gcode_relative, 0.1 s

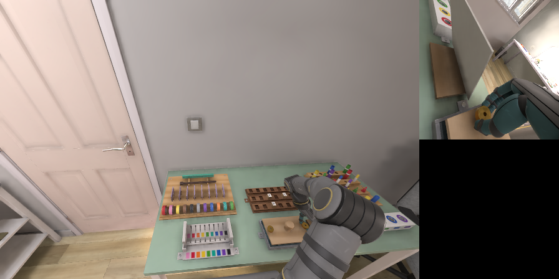R 314 -310 63, 0 0 -100, -85 -53 0, 21, tips 12 20 105, 18 53 106, 3 53 106. Base. Camera 28 150 724, 84 -8 -53, -9 -100 0

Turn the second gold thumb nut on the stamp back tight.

G91 G1 X-0.6 Y0.4 Z0.7 A0.4 B-0.2 C-11.9 S4.8
